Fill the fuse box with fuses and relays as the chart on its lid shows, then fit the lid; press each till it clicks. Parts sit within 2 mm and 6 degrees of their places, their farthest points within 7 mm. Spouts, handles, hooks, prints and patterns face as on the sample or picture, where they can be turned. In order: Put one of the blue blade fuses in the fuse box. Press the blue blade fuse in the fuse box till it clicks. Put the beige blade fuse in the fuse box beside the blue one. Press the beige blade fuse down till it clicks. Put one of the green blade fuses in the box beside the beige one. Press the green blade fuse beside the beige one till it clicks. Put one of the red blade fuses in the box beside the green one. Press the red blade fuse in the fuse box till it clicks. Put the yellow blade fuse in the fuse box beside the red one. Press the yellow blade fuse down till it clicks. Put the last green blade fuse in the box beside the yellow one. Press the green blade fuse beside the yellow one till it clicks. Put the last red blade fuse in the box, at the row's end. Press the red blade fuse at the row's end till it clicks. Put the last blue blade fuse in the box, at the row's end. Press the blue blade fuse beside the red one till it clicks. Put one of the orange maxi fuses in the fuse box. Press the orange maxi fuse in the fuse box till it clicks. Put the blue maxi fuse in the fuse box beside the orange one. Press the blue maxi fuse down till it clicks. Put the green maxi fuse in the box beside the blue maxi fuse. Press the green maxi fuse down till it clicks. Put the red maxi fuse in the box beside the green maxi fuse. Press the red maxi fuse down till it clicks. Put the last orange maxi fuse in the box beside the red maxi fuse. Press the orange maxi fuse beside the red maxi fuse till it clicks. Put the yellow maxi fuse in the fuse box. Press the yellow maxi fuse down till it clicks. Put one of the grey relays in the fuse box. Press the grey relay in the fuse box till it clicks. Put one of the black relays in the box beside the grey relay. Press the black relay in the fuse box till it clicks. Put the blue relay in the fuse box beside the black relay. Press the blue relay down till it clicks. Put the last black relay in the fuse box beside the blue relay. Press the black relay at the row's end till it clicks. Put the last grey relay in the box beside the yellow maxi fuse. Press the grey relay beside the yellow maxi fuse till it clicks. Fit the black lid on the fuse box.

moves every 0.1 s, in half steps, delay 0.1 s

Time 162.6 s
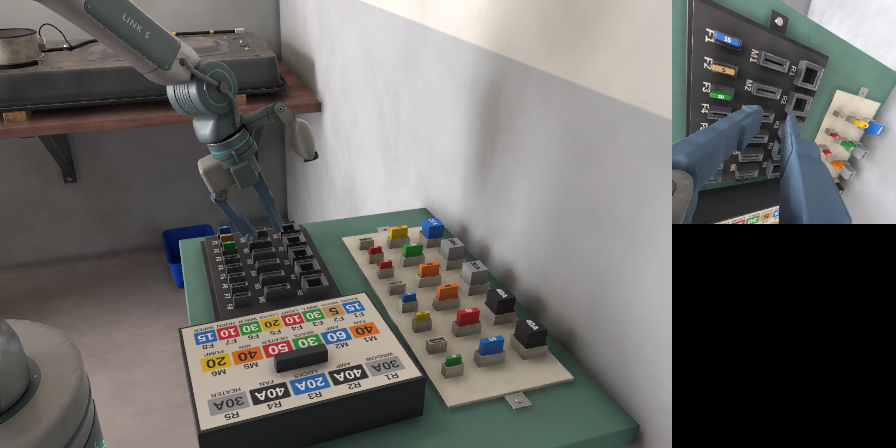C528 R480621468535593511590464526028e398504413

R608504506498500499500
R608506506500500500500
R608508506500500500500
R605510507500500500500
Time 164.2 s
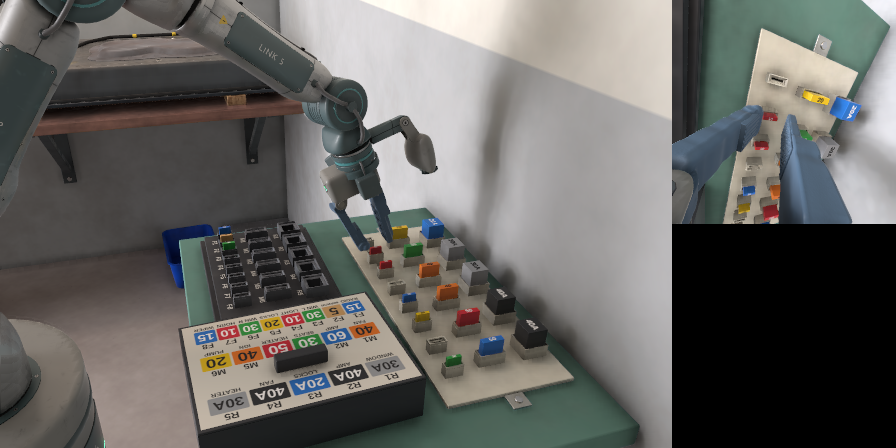C528 R523629471533594510590466526028e430518425

R495520497
R495510497
hold
hold
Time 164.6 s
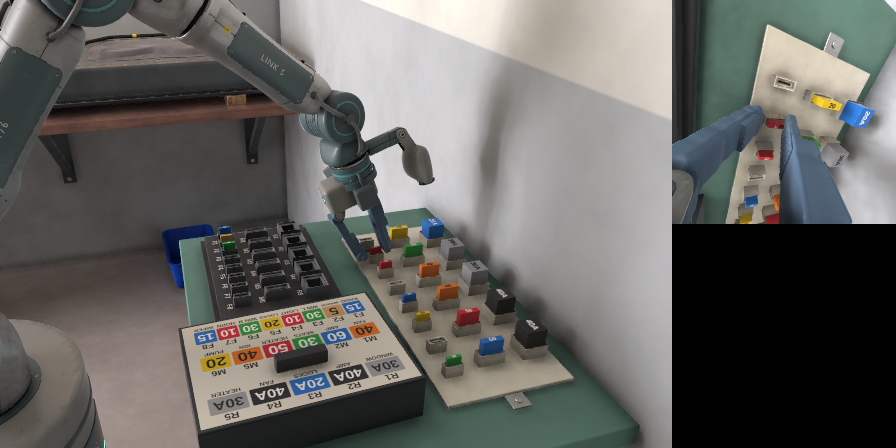C528 R523633471533594509590465527028e431519426

R499498497500500500472
hold
hold
hold
R498496499
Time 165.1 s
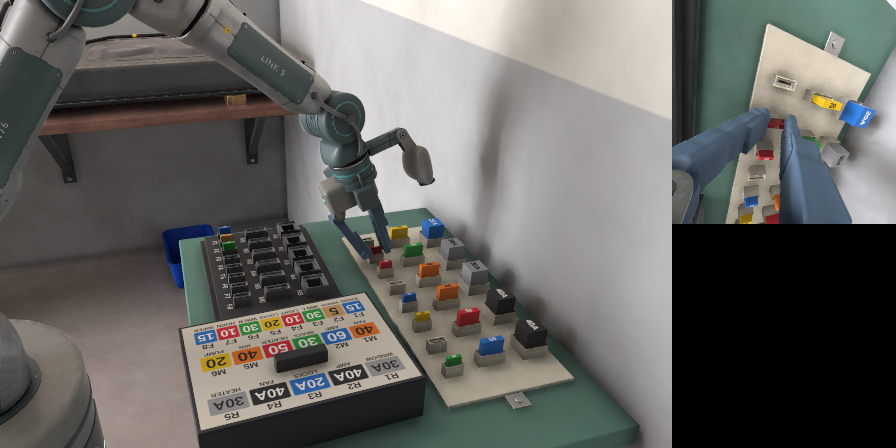C528 R523633471533594509590465527019e431520426

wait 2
R498478499
R495460497
R480452494
R459462492
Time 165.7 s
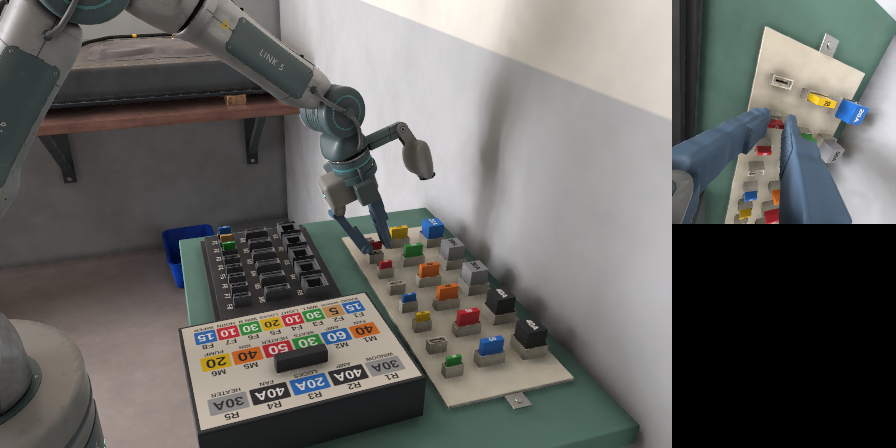C528 R522629471533594509590465527019e430518426

R428470486
R401476481
R387482478501500498500
R383490478
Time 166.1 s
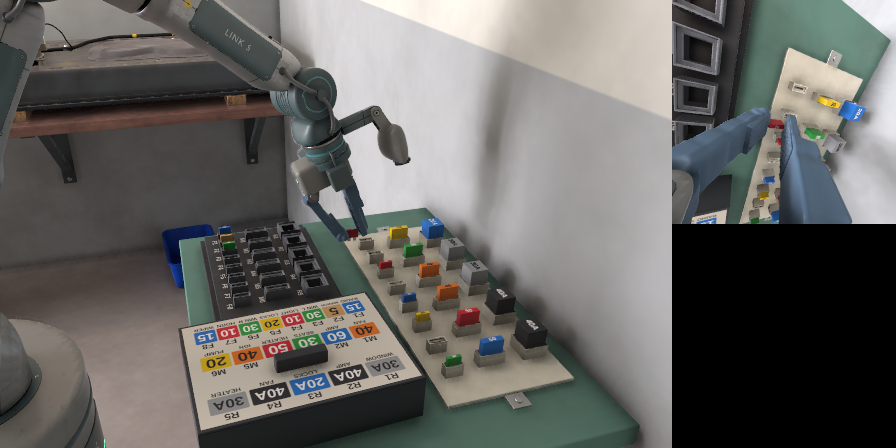C528 R510623469534594510590465526019e418511421

R383496478
R383498478
R383500478500498500500
R386504480
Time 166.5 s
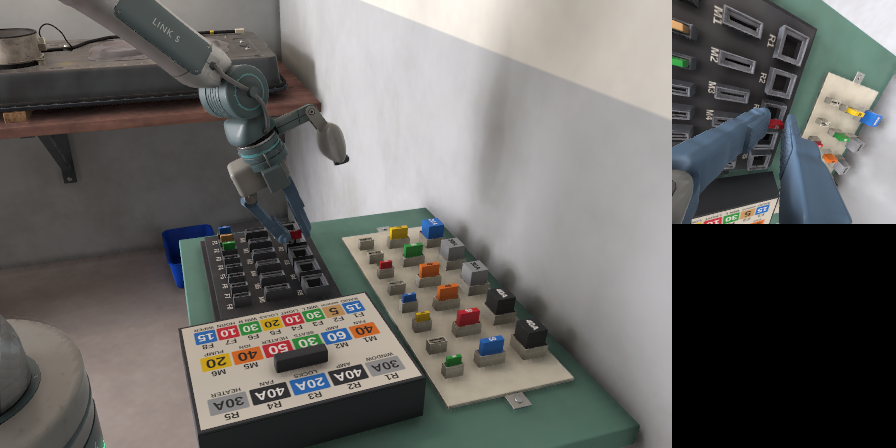C528 R486622464535593510589463526019e401505414

R401508481
R422510485
R451510490
R473508495
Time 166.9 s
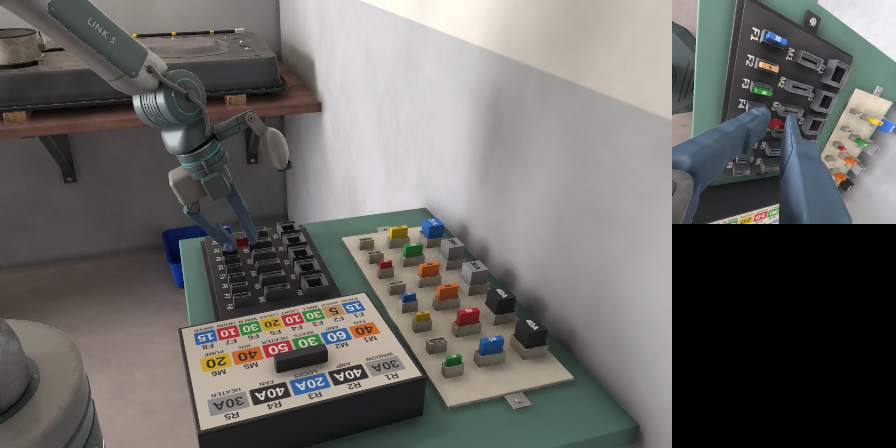C528 R466623461536593510589463527019e389502406

hold
hold
hold
hold
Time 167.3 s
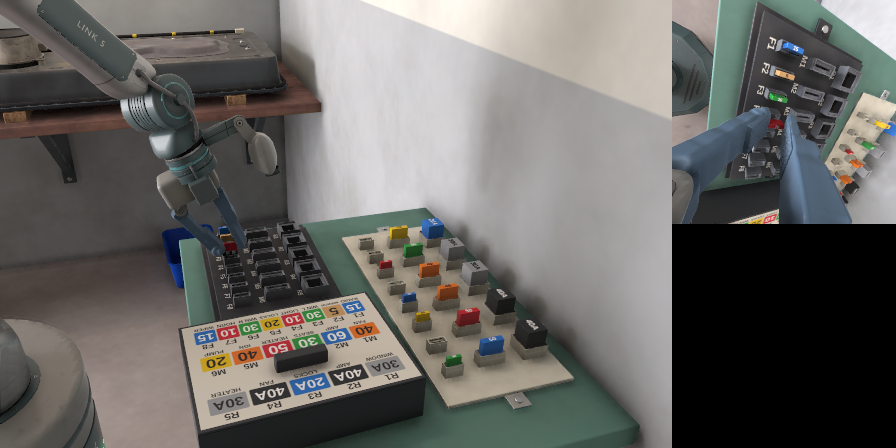C528 R463625460535593510589464527019e388502405

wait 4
R498502499501500498500
R498506499502500496500
R498512499
R498516499
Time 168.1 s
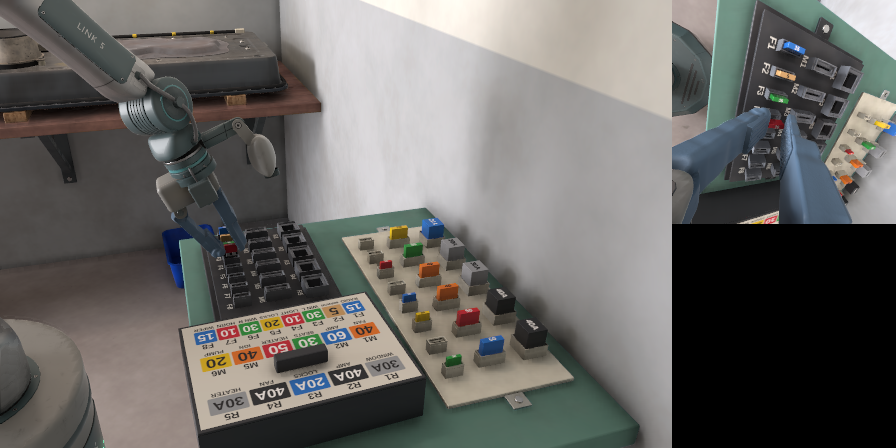C528 R463626460536593511589462527019e388502406

R498524499
R496528498
R496526498
hold
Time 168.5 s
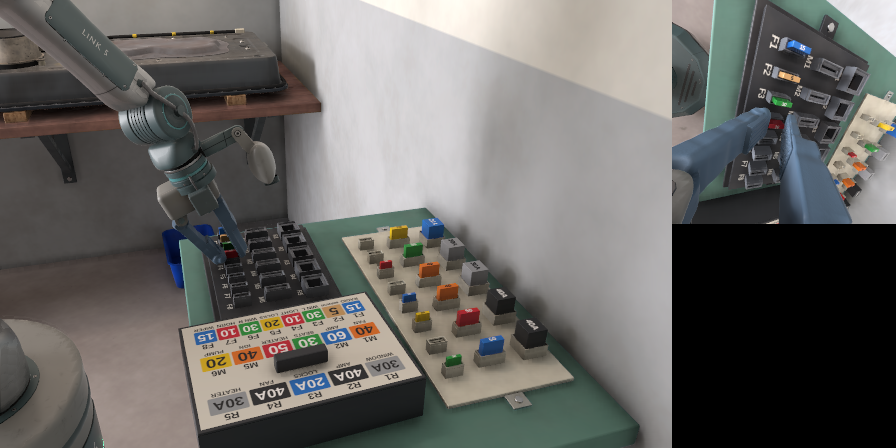C528 R463629460537592511588461527018e390502408

hold
R499508497
R499500497500502500510
R499498497500502500509
R499496497500500500500
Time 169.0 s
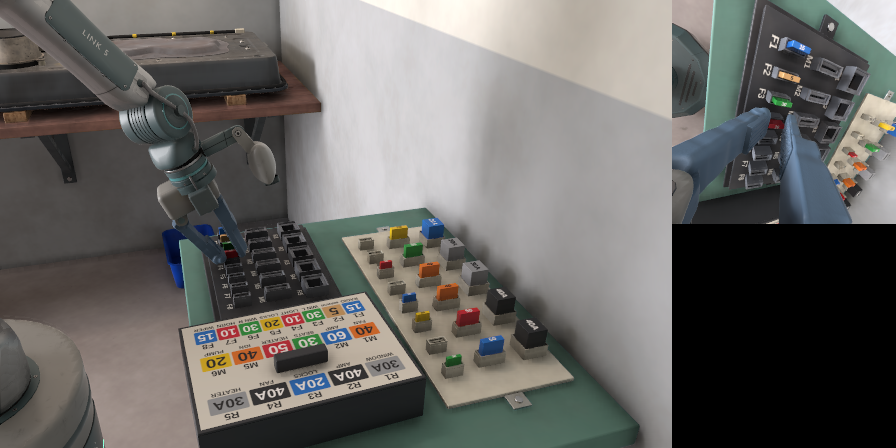C528 R463628460537592511589462526020e390502407

hold
R496496498
hold
hold
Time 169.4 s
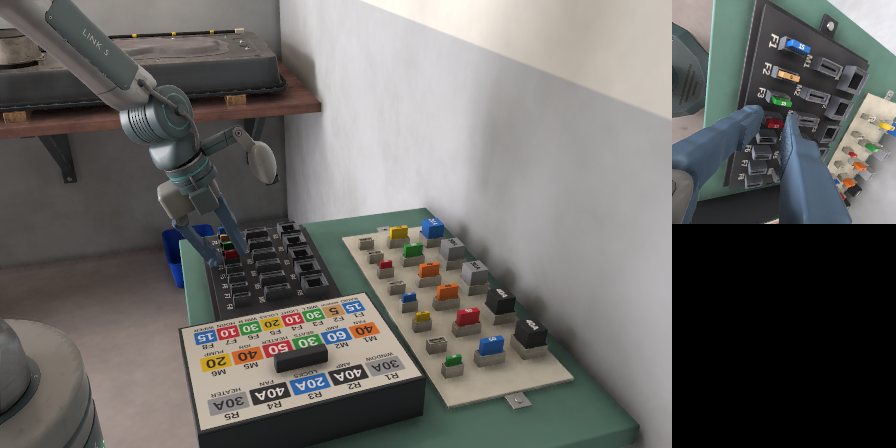C528 R463628460537592511589462526028e390502407

R498484499
R496472498
R486476497
R476490494
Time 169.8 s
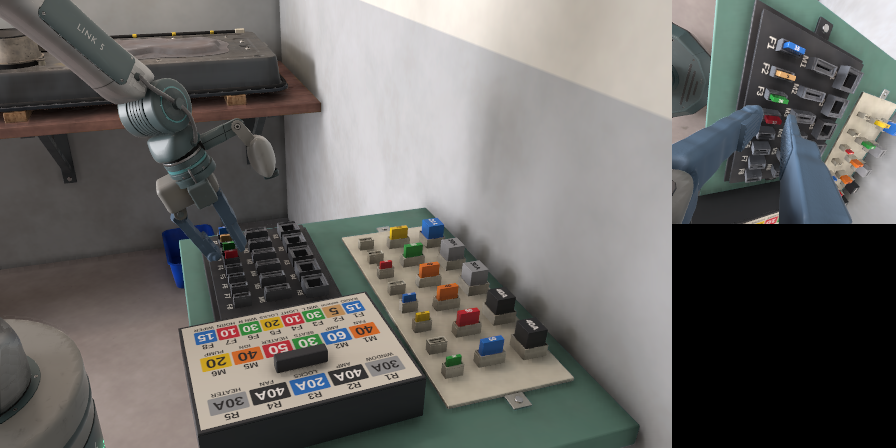C528 R463625460537592511589462526028e388502406

R478502495
R488508496
R496514498
R498520499
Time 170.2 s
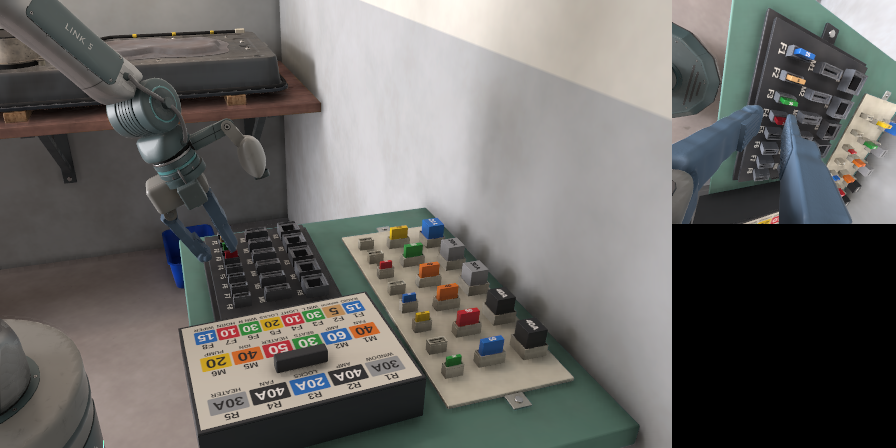C528 R459626460537592511589462526028e386502404

R496522498
R496528498
R496530498
hold
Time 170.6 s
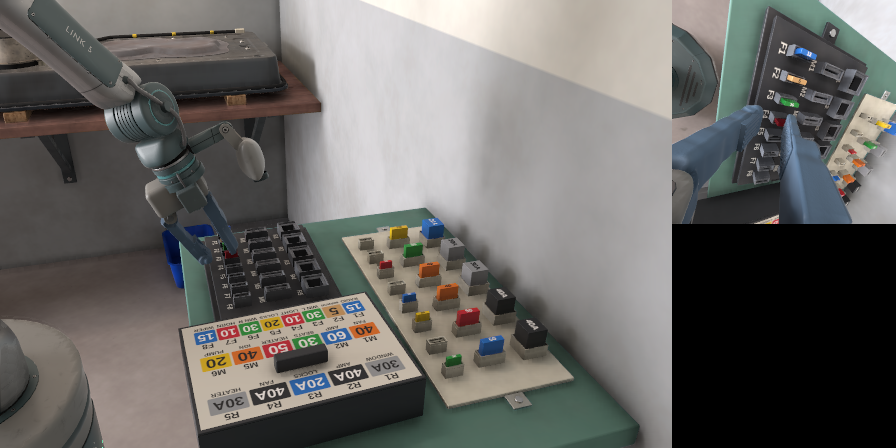C528 R459627460538592512588460526028e386502405

hold
R496504498
R500480496
R512466491
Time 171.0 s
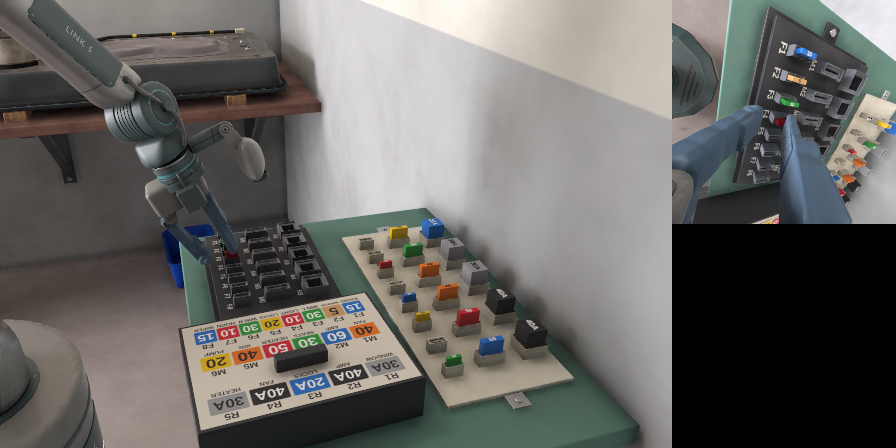C528 R459627459537592511588461526028e386502404

R529458484
R555466473
R579474463499500502500
R593482454
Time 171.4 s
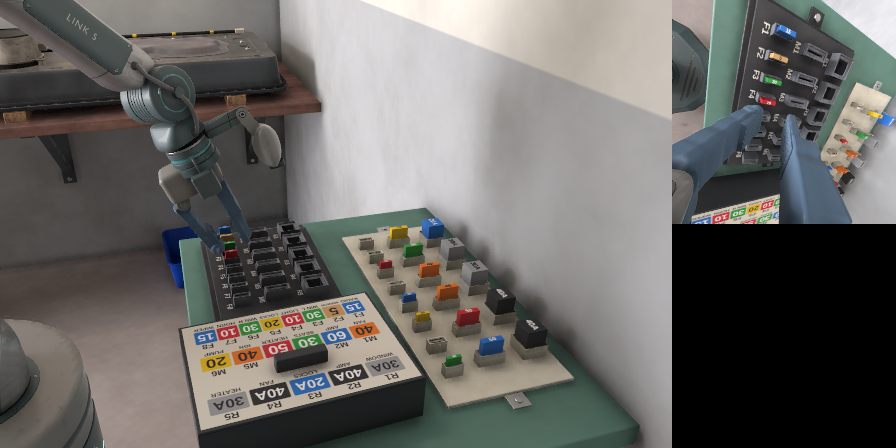C528 R468620456536593511589462526028e385502402

R598484453
R596490452500502500500
R597492455
R598496453
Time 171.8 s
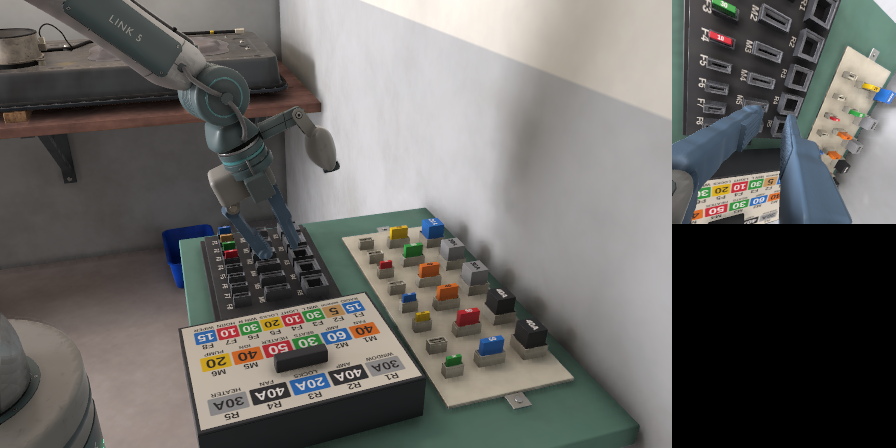C528 R488617447535593511589464526028e393503405

R598498453498500499500
R596502452
R597504455500500500500
R597508455
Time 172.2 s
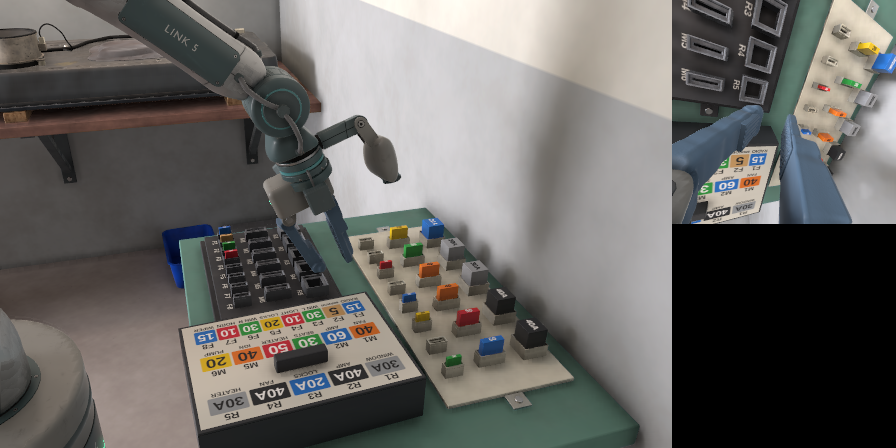C528 R508618437534593511590464526028e407505407

R597512455500500500500
R594518455
R589522457498502499500
R571526465498502499500
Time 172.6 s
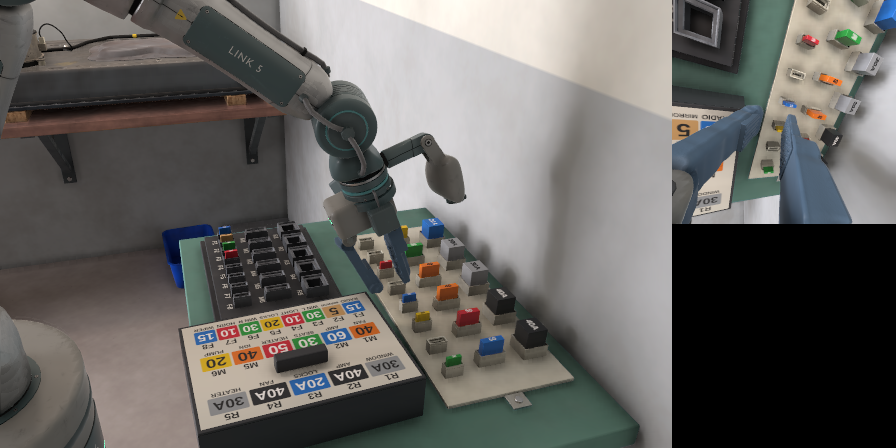C528 R528621428533594511590465526028e424511407

R549528476
R527522487
R509512496
R500504500
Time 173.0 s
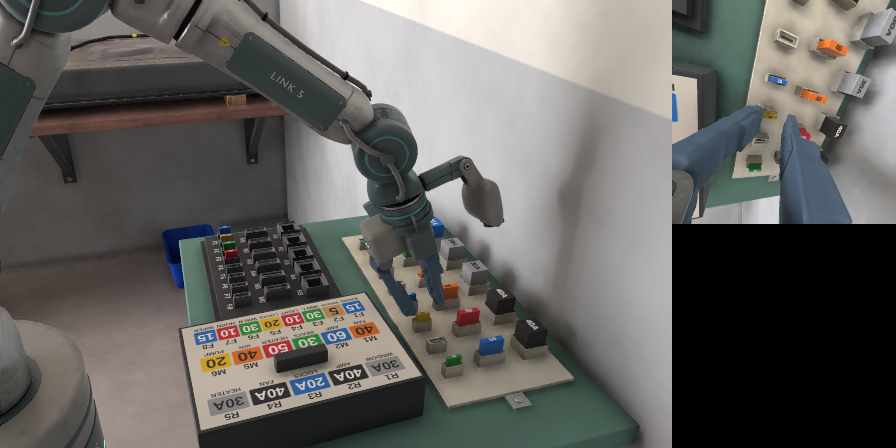C528 R537627424533594510590466526028e434517406

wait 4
R497496501
hold
hold
hold
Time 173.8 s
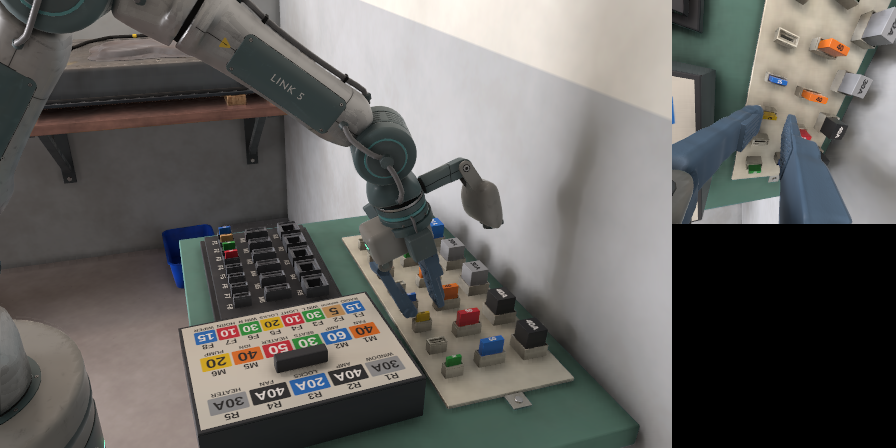C528 R537627424533594510590465526028e435517406

R497510501
R496522500
R496528500
R494522499
hold
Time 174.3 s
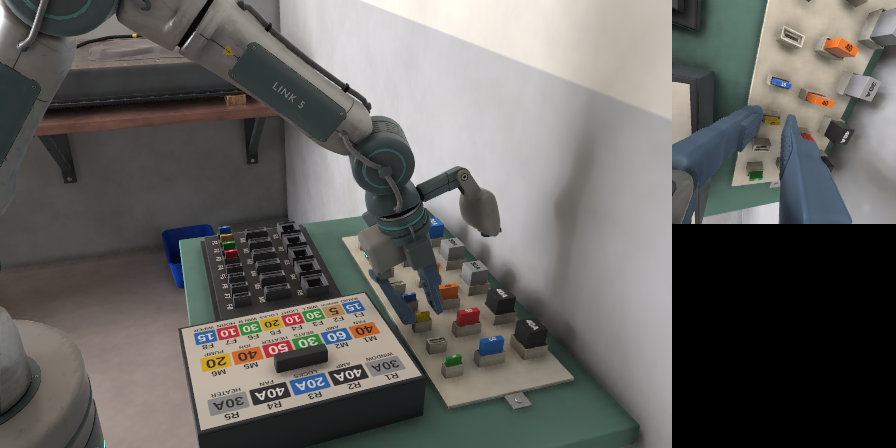C528 R537631424533594510590465526028e436518406

R496502498
R498498499
R498498499500500500472
hold
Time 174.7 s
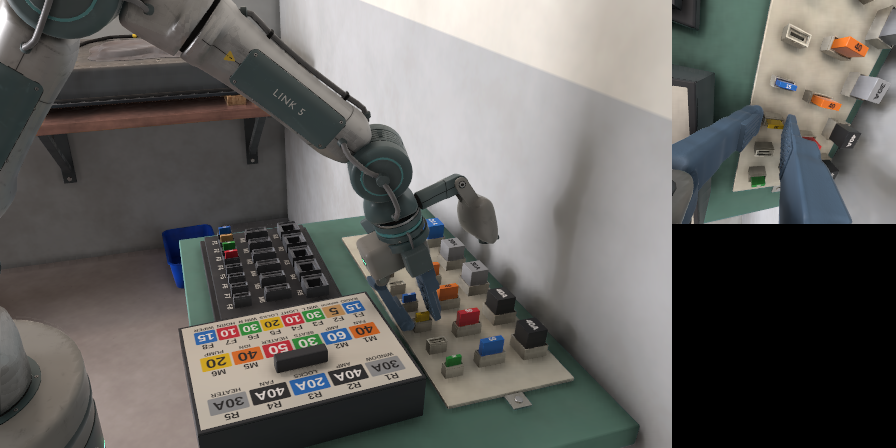C528 R536633424533594510590465526028e437519406

hold
hold
hold
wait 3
R498478499
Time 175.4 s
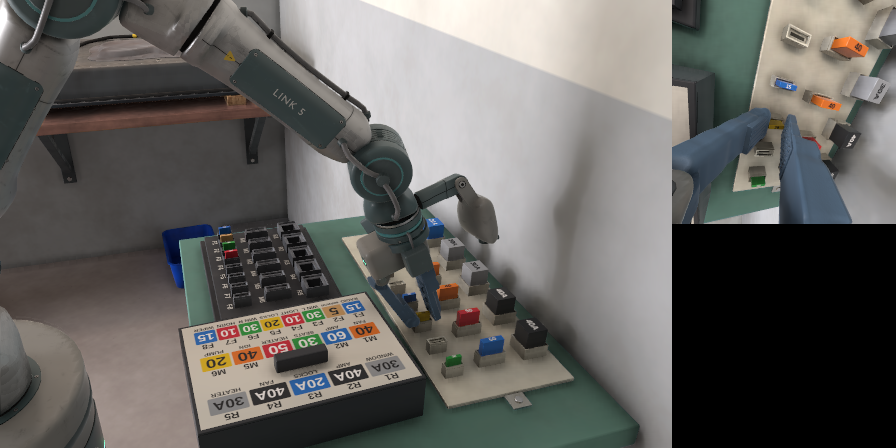C528 R536633424533594510590465526019e437519406

R496458500
R484444505
R467448514
R438454526
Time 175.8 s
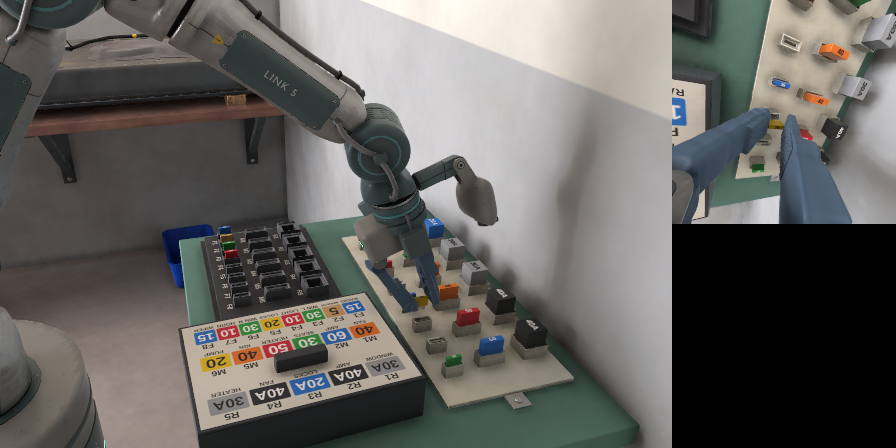C528 R535625425533594510590465526019e433516406

R415462536
R399472541
R398482543500500500500
R396490542
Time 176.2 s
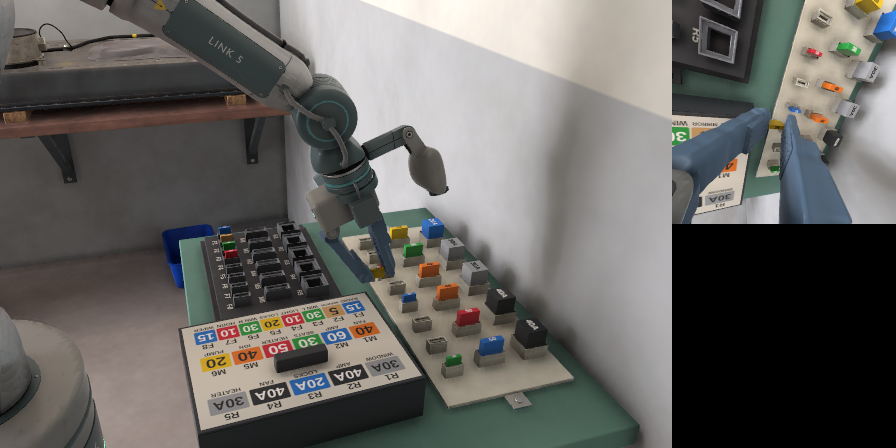C528 R518618432534593510590464526019e418509407

R396494542
R396498542502498501500
R396500542
R396504542501500498500
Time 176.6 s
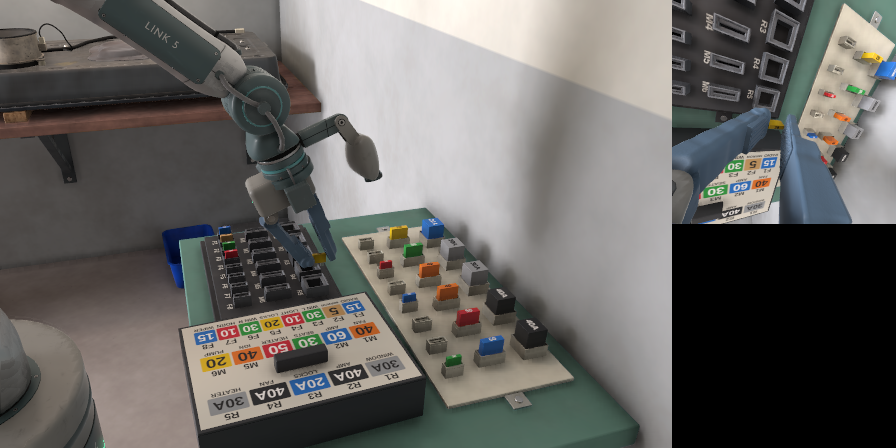C528 R497618440535593510590464526019e403504406

R396508542
R398512543
R401516540
R416520534
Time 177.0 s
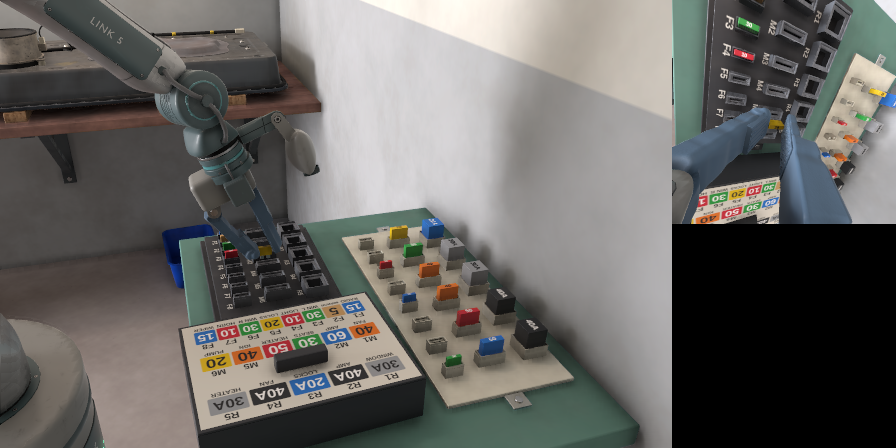C528 R476620449536593510589463526019e389502404

R437522525
R465518515502498501500
R483512507
R495504502502500501500
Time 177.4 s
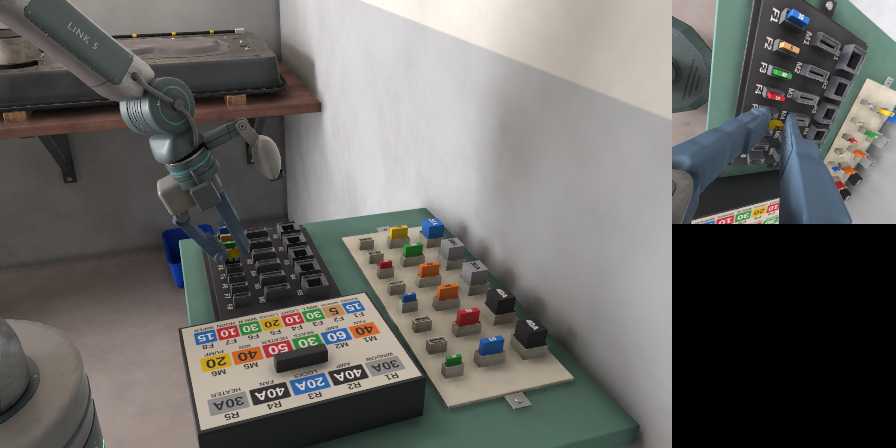C528 R465624454536593511589463526019e385502403

hold
R498498499
hold
hold
R498500499501500498500
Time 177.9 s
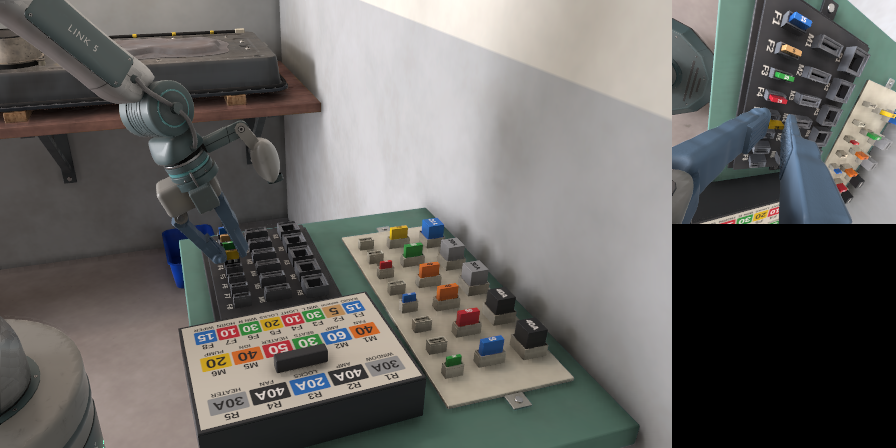C528 R465625454535593511589463526019e386502403

R498506499
R498512499501500498500
R500518500
R499524497
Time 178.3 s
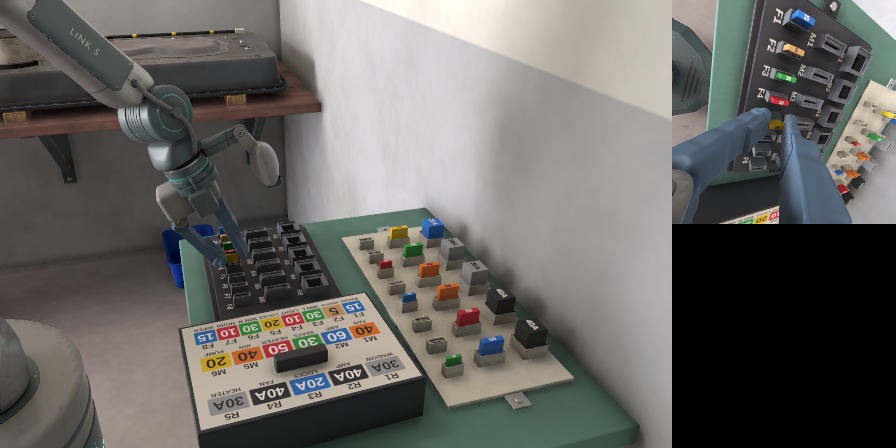C528 R465626454536592512589462526019e386502403

R497530496
R496526498
R496520498
hold
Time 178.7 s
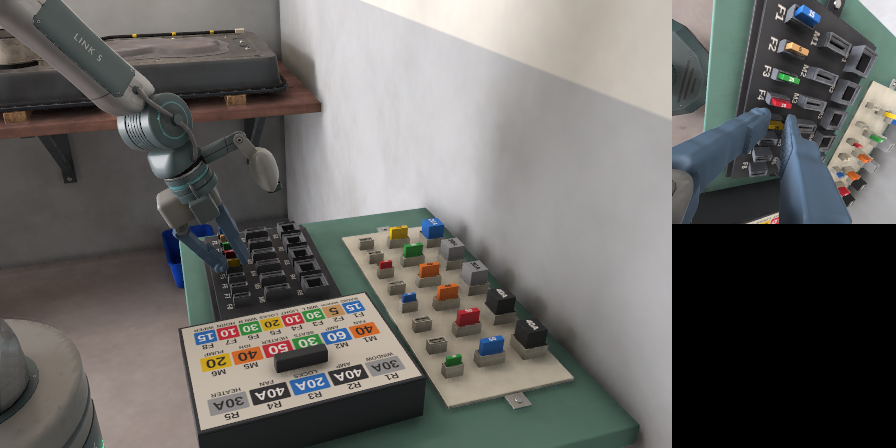C528 R465628454537592512588461525018e388502405

hold
R498510499
R498500499499500502510
R498498499
hold
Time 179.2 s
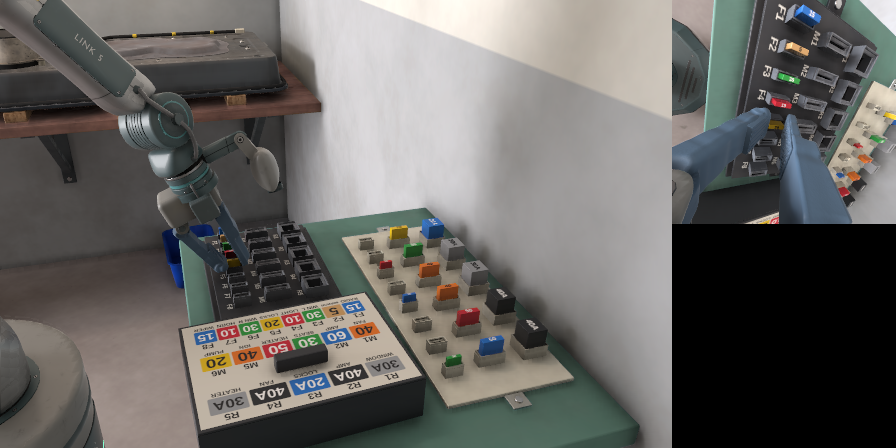C528 R465628454537592512589462526018e388502405

hold
hold
hold
R496484498
R496472498
